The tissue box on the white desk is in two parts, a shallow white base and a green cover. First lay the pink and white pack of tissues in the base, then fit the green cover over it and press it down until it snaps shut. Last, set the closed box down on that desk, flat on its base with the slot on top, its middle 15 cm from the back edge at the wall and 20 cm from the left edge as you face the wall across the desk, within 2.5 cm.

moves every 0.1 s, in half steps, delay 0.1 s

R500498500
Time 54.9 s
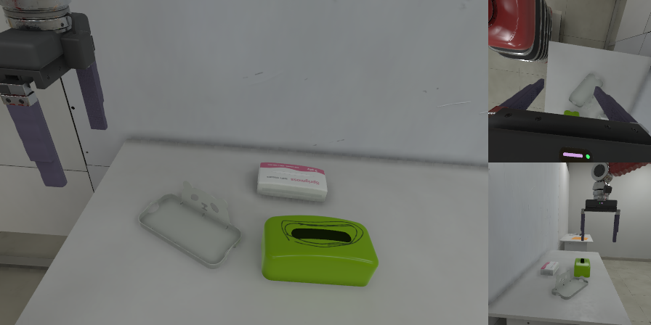C537 R445568345501600500503500600128

R509504509500500498500
R524514523501498494500
R542528539499498488500
R558538553500498482500
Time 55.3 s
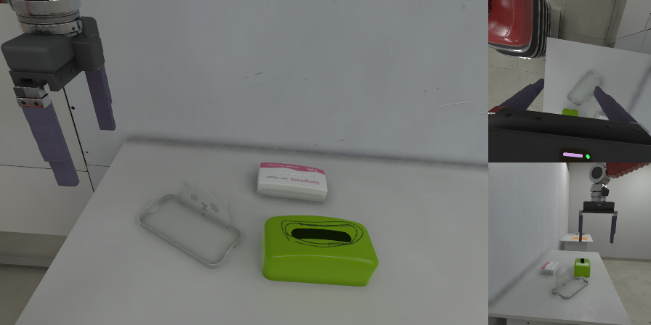C537 R448571348504600500502500600128

R569546564502496480500
R579550571503496476500
R584554576501496474500
R584554578501496474500
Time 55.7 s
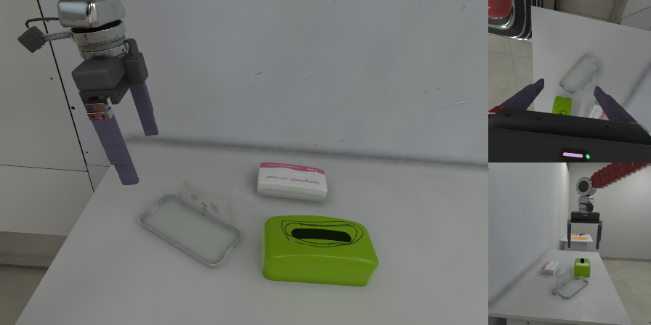C537 R464581362519598500500500600128

R584552578503496474500
R584552578503496474500
R584552578503496474500
R584552578503496474500
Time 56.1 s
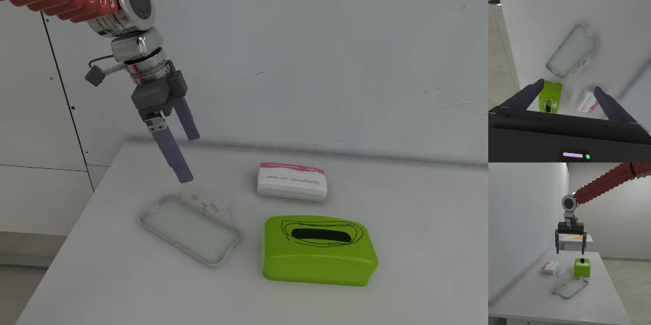C537 R482594379536593501497500600128

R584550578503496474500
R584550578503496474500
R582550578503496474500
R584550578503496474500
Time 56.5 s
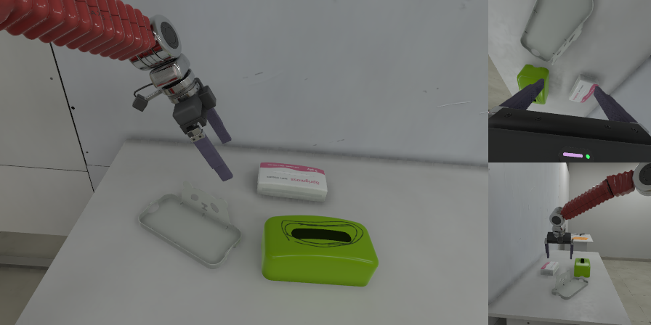C537 R500605396552585503494500600128

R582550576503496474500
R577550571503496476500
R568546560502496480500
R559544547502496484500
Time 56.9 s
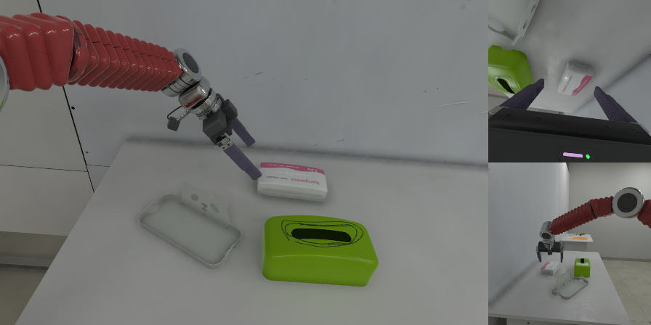C537 R516617412565576506491500600128

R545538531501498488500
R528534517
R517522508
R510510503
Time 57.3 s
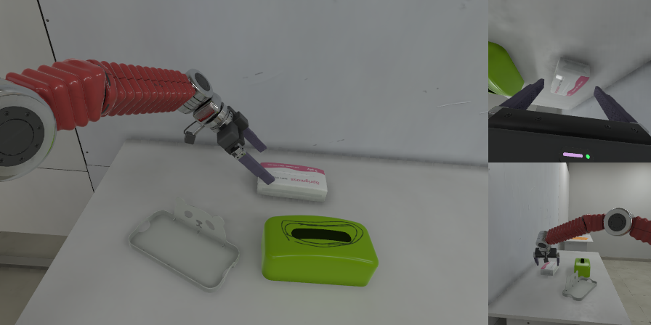C537 R525626418570571506491500600128

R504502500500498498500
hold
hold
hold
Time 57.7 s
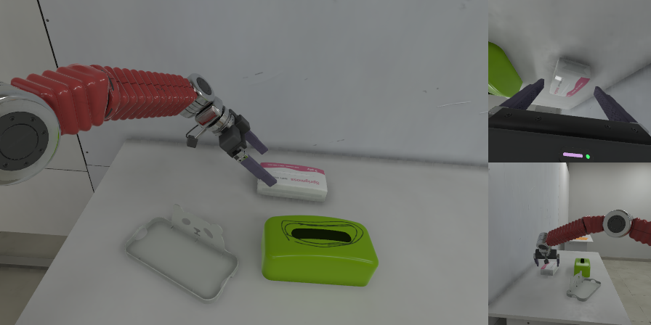C537 R526627418570571507490500599128

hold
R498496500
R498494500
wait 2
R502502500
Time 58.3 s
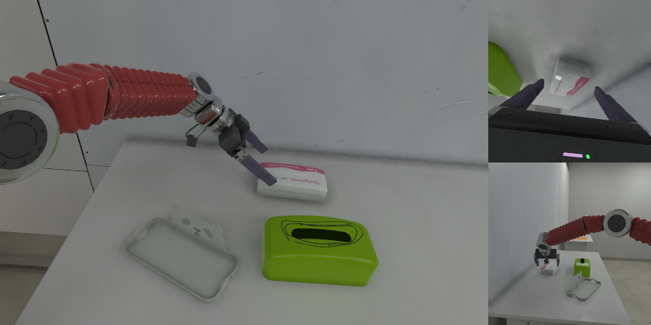C537 R525626418570571507490500599128

R510518501
R518536502
R526546501500500498500
R534546498
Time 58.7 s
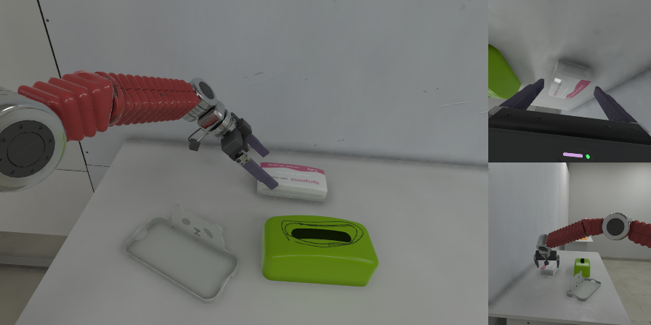C537 R527629418570571507490500599128

R544528489
R549508479
R551498476
R551498476
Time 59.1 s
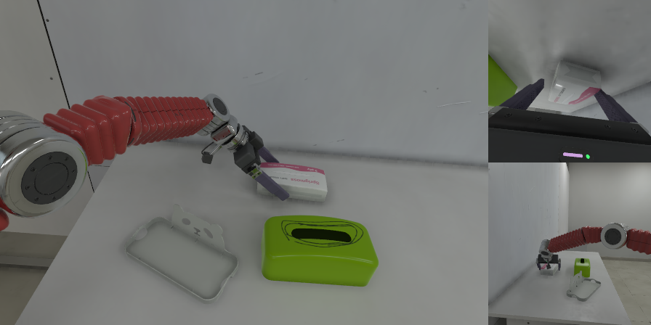C537 R536637416571570507490500599128

R542496481
R534496484
R517498490
hold
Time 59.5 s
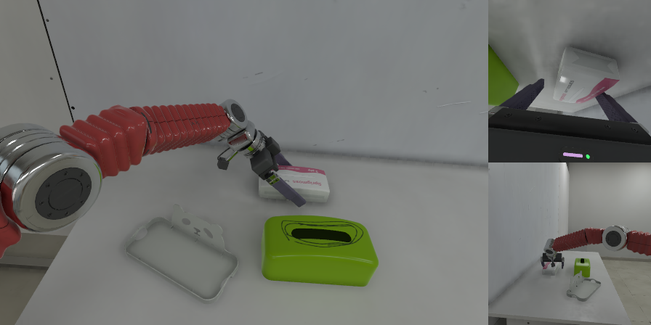C537 R546637412571570507490500599128

R500496500
hold
hold
R500498500500500500497
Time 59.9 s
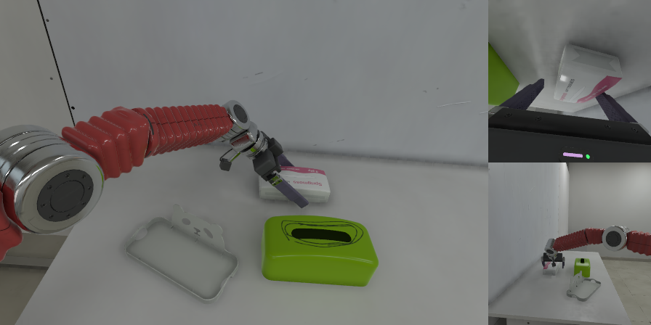C537 R547637411571570507490500599128

hold
hold
hold
hold
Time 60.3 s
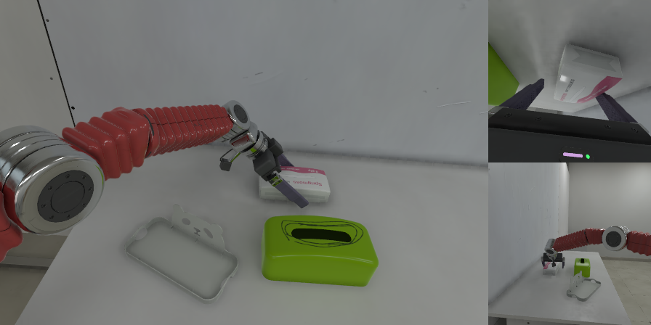C537 R547637411571570507490500599126

R500496500500500500497
hold
R498498500500500500497
hold
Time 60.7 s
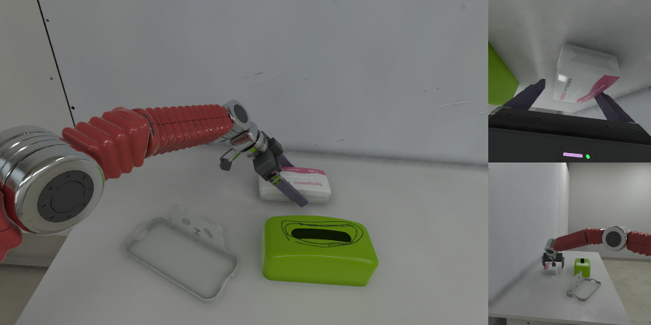C537 R547637411571570507490500599119

R500498500500500500497
hold
R500498500500500500497
hold
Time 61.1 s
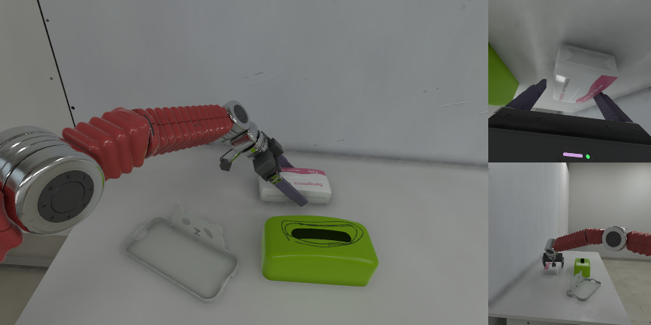C537 R547637411571570507490500599113

R500496500500500500497
hold
R500498500500500500497
R498498500
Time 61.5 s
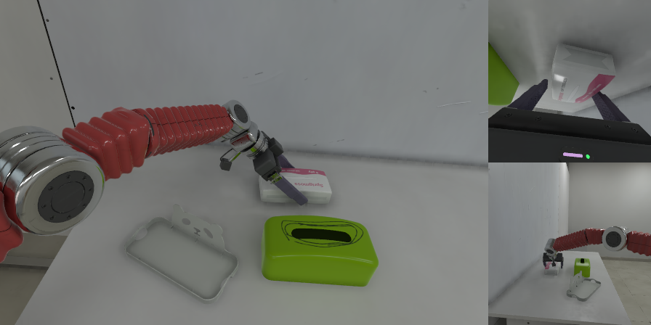C537 R547637411571570507490500599107

R498496500500500500497
R500496500
R500498500500500500497
hold
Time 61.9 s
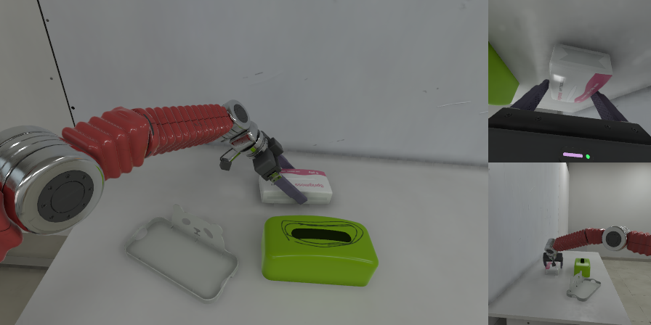C537 R547637411571570507490500599101

R500498500500500500497
hold
R500498500500500500497
hold
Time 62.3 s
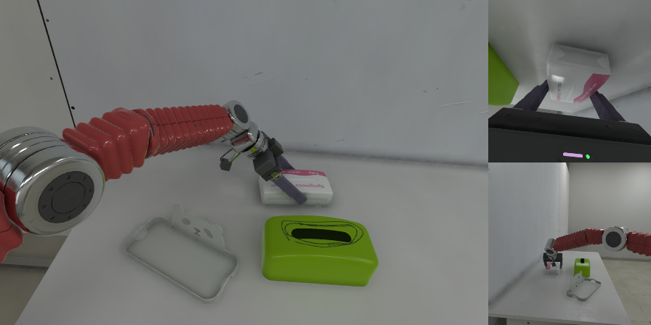C537 R547637411571571507490500599095

R498496500500500498497
hold
R500498500500500500497
hold
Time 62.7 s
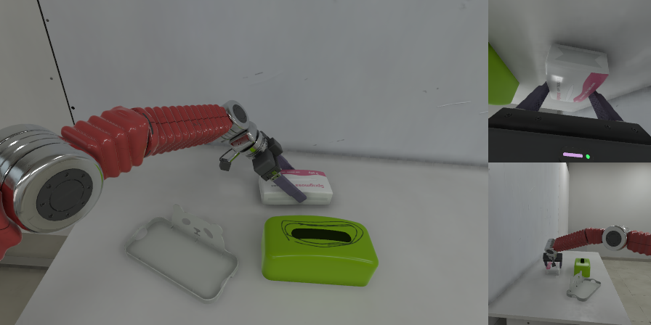C537 R547637411571570507490500599090

R500498498500500500497
hold
R498498500500500500497
hold
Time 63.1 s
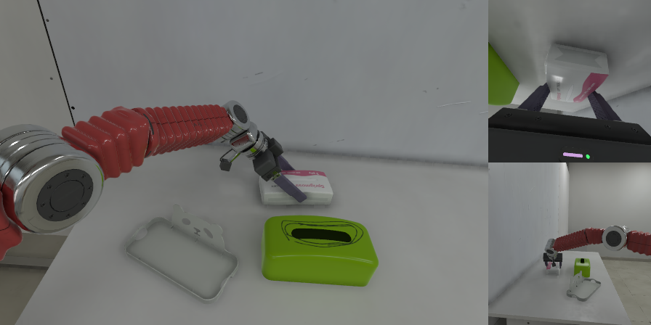C537 R547637411571570507490500599086

R500498500500500500497
R500498500
R500498500500500500497
hold
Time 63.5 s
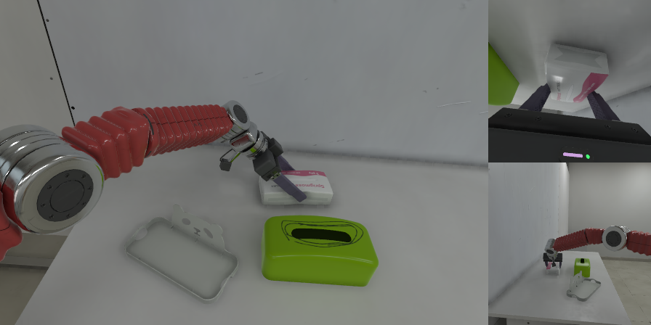C537 R547637411571570507490500599083

hold
R498476498
R496452498
R487428490500502500500
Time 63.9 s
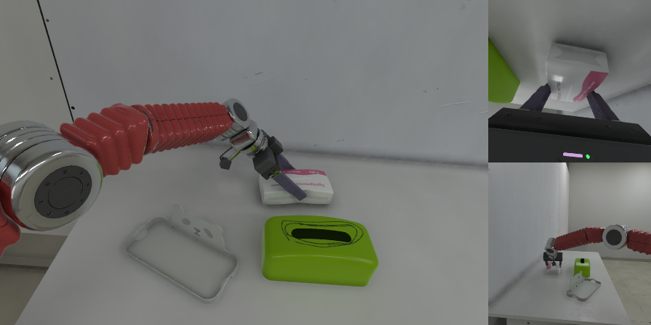C537 R547634411571570507490500599083

R474420479500506500500
R456420463500510500500
R441432449500514502500
R427444437500518502500
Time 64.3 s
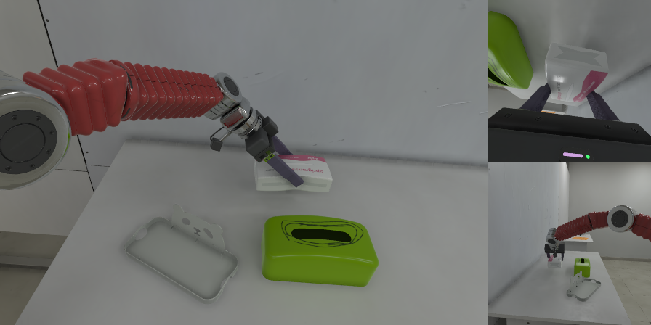C537 R540619405571570504495500600083

R415458428500520500500
R410468424498522500500
R410476422498522502500
R408484419498522502500
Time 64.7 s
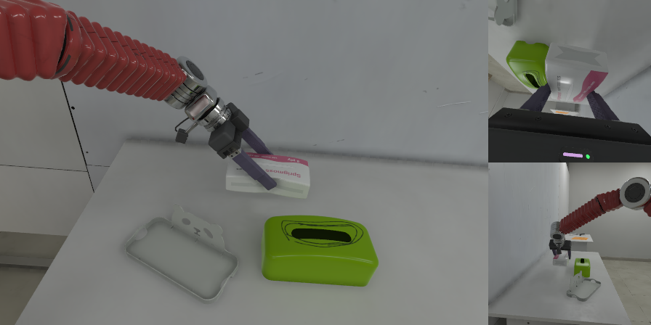C537 R522610389571570494509500600083

R406488421500522500500
R408494421500524500500
R408500421498524502500
R412506426498522502500
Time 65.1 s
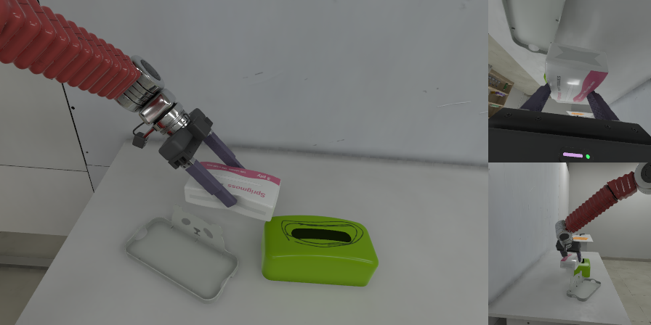C537 R502608372570570483525499597083

R417508430498520502500
R426508439498518502500
R437506449500516502500
R450506460500514502500
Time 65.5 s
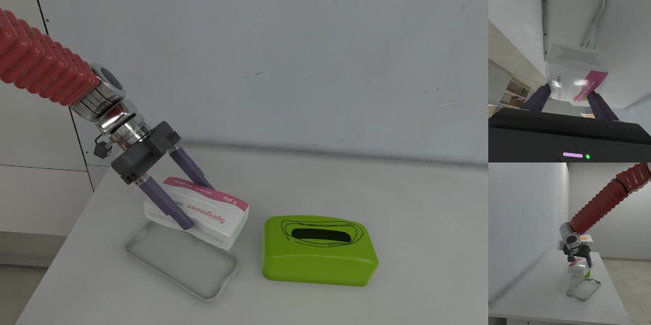C537 R485610358566570474537499593083

R465504472498510500500
R478502481498506500500
R489500491
R496498498500502502500
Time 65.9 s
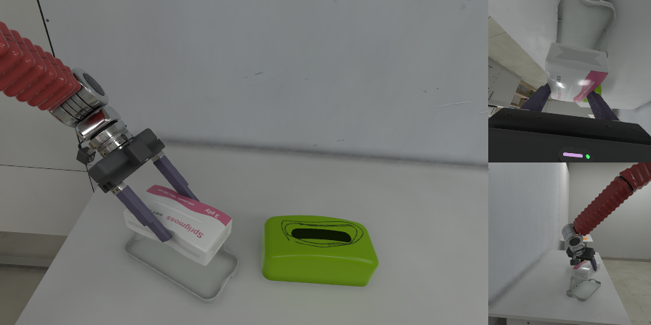C537 R478611352565570470543500590083

hold
R500498500
hold
R500500500
R500516500500502500500
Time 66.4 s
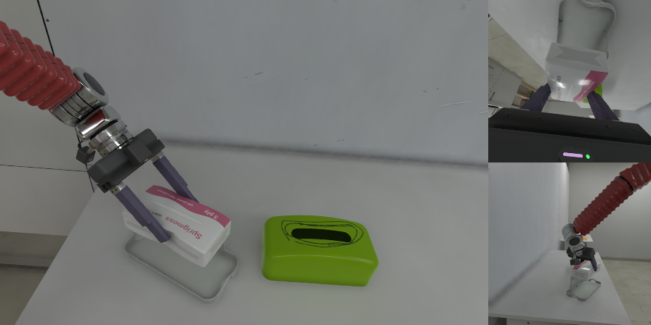C537 R478611352564570469543500590083

R498538502500504500500
R498558502502506498500
R498572502
R500572500
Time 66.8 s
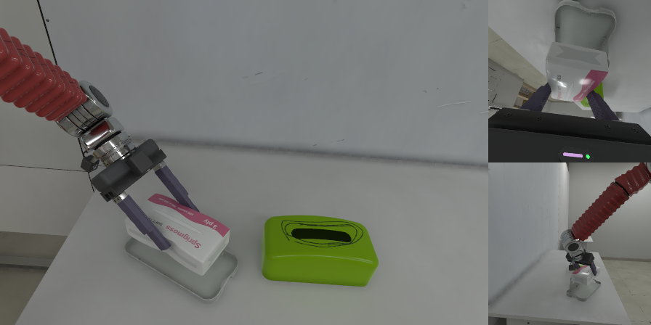C537 R478620352563570468546499589083

R500564500
R500548500
R500532502
R500516502
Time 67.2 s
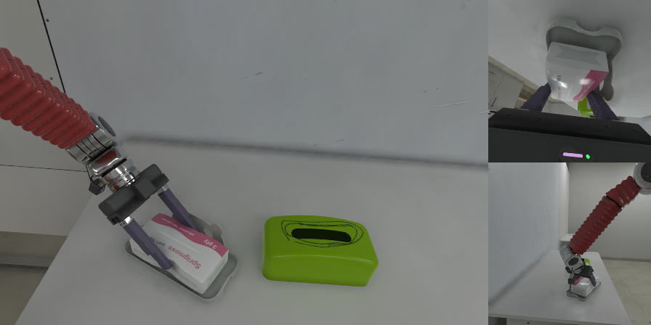C537 R478634352563570468546499589083

hold
hold
R500498500500500500512
hold
hold
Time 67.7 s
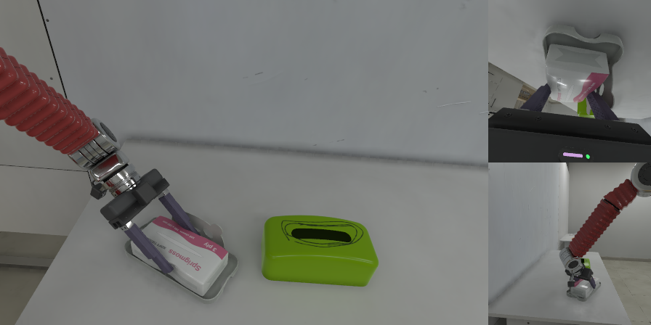C537 R478636352563570468546499589083

hold
hold
hold
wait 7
R498484500
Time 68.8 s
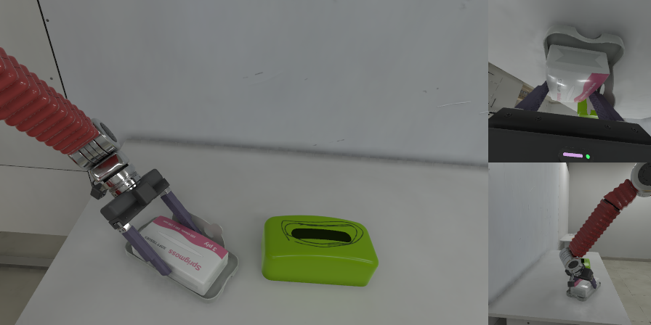C537 R478636352563570468546499589095

R494466501
R492450503
R491440505
R491442505
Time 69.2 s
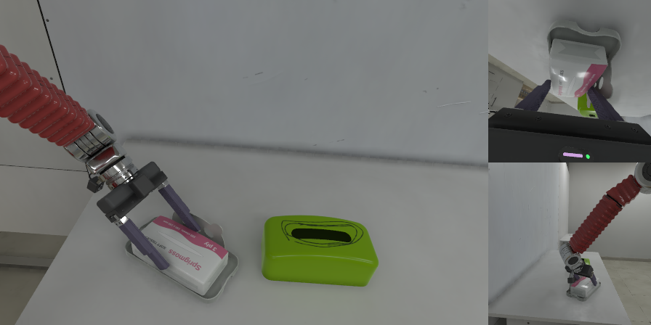C537 R477630353563570468546499589095

R494448503
R494458503
R496468502
R498480502
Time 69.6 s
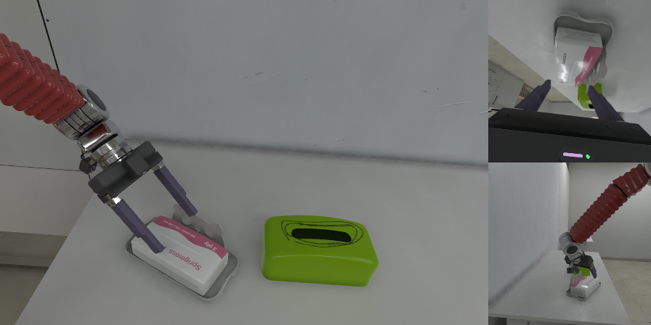C537 R475619354563570468546499589095

hold
hold
hold
hold
R524498501503494510533
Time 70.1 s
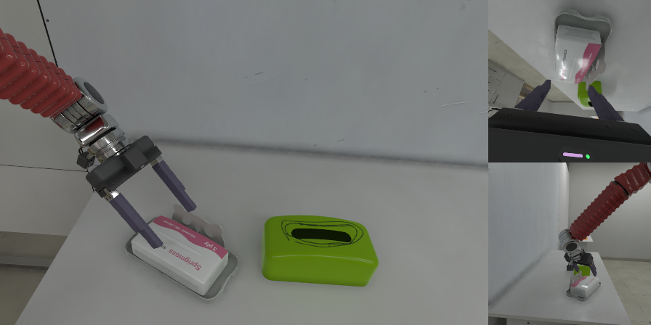C537 R475617354563570468546499589095

R550498504506488521500
R574496506509484531500
R588496508510480537500
R594496506512478540500
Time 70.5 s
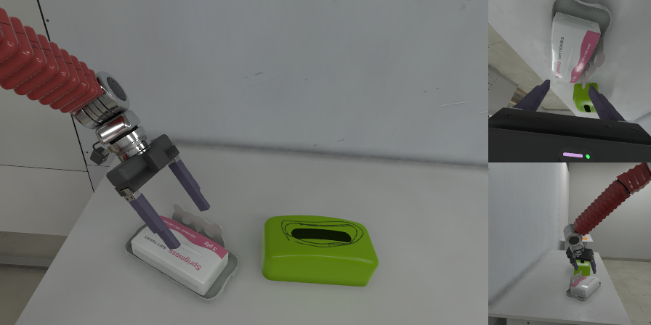C537 R485617355555580475539502592103

R592496506510478539500
R590494508510476537500
R590494508512476538500
R590494508512478538500
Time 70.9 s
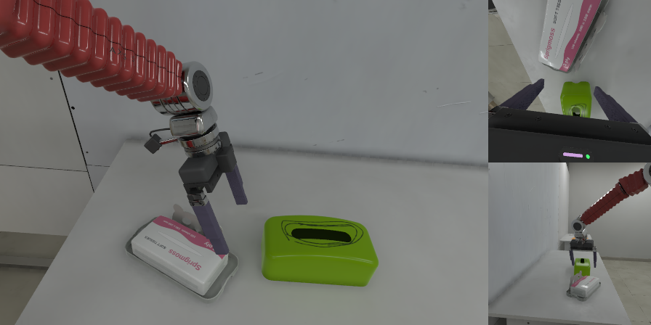C537 R505617356532594488523505597128

R582498505510478535500
R570502504509480531500
R548510503508486521500
R528516503505492513500
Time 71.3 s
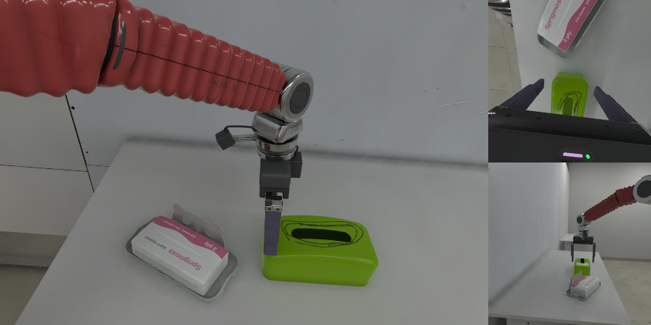C537 R523616357506600498507502600128

R514510502
R508504501
R500498502500500500500
hold
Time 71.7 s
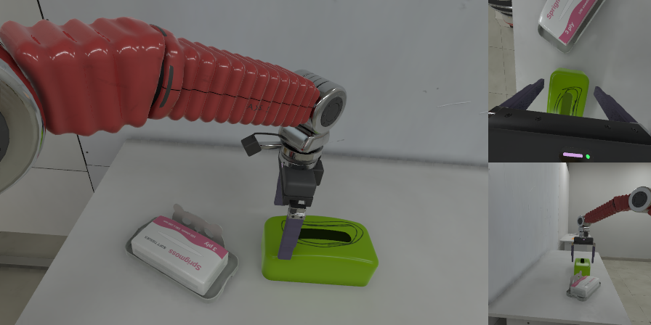C537 R528619357500600500503500600128

hold
R500500500
R500516498
R500536498
R500548498
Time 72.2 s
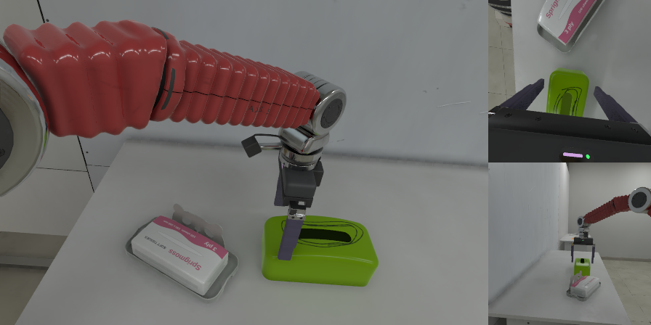C537 R527621357500600500503500600128

R500550500
R500542500
R500530500
R500514500
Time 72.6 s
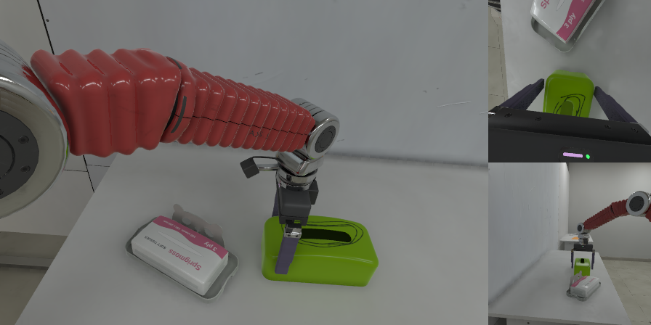C537 R528632357500600500503500600128

hold
hold
R498498500500500500497
hold
hold
